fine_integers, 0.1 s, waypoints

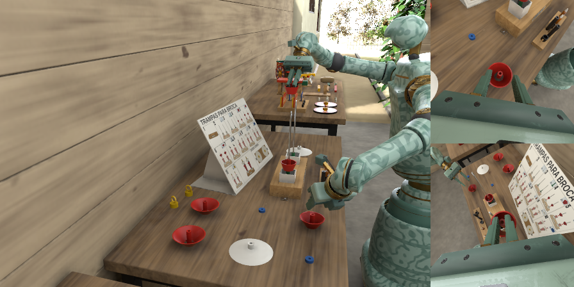R 569 152 1103, 17 66 -73, 97 -26 -1, 13. L 428 629 836, 34 -58 -74, -87 -50 0, 44. Base. Camera 425 1588 1344, 29 -90 -33, -95 -31 -2
56929,15229,110344,-20419,-15557,-7894,1301,42834,62909,83607,22834,-13270,8797,4413,0,0,0

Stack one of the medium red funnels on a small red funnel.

55778,17719,110120,-20503,-15598,-7833,1011,43606,61824,81405,22698,-13365,8795,2513,-16,-17,2
